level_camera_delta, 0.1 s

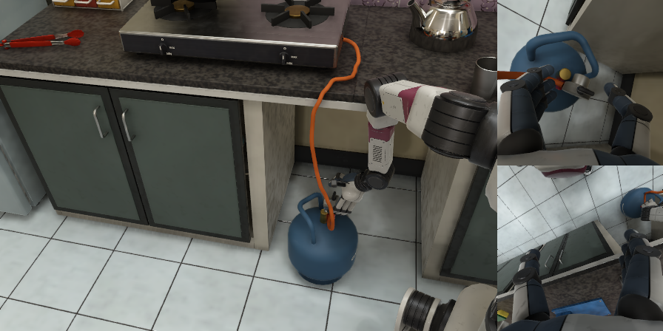R 635 584 789, 0 100 0, -81 0 58, 126, tips 0 -75 145, 23 74 147, 0 74 147, -23 74 147. L 222 1159 1124, -50 78 38, 4 -42 91, 78, tips 0 48 145, 23 -47 147, 0 -48 146, -23 -46 147. Camera 1527, -4 66 75, 100 6 0

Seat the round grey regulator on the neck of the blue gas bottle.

R500500500500500500500 L509489499517493497501t500501499i500500500m500500500r500500499
